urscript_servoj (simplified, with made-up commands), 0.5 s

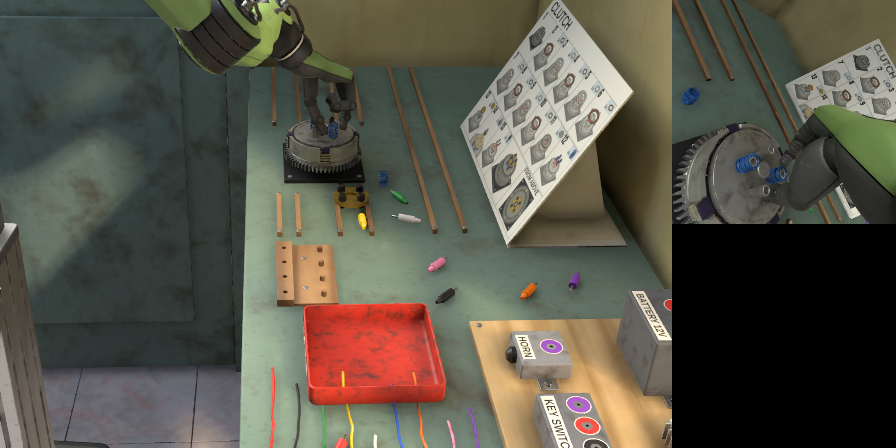R joints -10 42 87 -71 60, 349 -541 85, -24 -18 -95, 55 -84 1, 13, tips 15 27 124, 15 66 125, 6 44 74, -10 40 66. Torso joints 918. Base. Camera -1152 -597 814, 85 3 -53, 5 -100 3
servoj([-0.1728, 0.7306, 1.5117, -1.2444, 1.0547])
rq_move(222)
set_thumb([0.015, 0.027, 0.124])
set_index([0.015, 0.066, 0.125])
set_middle([0.006, 0.044, 0.074])
set_ring([-0.010, 0.040, 0.066])
set_torso([0.918])
set_base([0.000, 0.000, 0.0000])

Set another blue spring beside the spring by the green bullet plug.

servoj([-0.1726, 0.7304, 1.5116, -1.2439, 1.0555])
rq_move(247)
set_thumb([0.015, 0.034, 0.124])
set_index([0.016, 0.060, 0.124])
set_middle([0.007, 0.043, 0.073])
set_ring([-0.010, 0.040, 0.065])
set_base([0.000, 0.000, 0.0002])
